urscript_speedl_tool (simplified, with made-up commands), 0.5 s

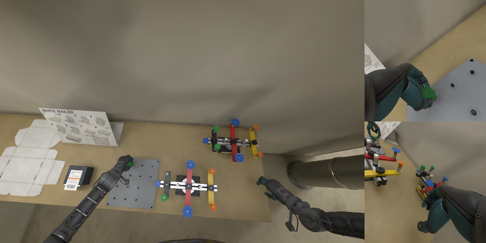R 427 783 -42, 0 100 1, -42 -1 91, 38, tips 15 20 124, 24 73 126, 6 74 125, -10 40 66. L -348 923 96, -2 100 0, -7 0 -100, 27, tips 15 -25 124, 24 -67 126, 6 -67 126, -10 -40 62. Base. Camera 1836, 0 92 40, 100 0 0

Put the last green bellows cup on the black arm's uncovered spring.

right: speedl(in_tool([0.000, 0.000, 0.000, 0.00, 0.00, 0.00]), a=5)
right: rq_move(154)
right: set_thumb([0.000, 0.000, 0.000])
right: set_index([0.000, 0.000, 0.000])
right: set_middle([0.000, 0.000, 0.000])
right: set_ring([0.000, 0.000, 0.000])
left: speedl(in_tool([0.127, 0.023, -0.104, 0.01, 0.01, 0.28]), a=5)
left: rq_move(222)
left: set_thumb([0.000, 0.000, 0.000])
left: set_index([0.000, 0.000, 0.000])
left: set_middle([0.000, 0.000, 0.000])
left: set_ring([0.000, -0.002, -0.006])
set_base([0.000, 0.000, 0.000])
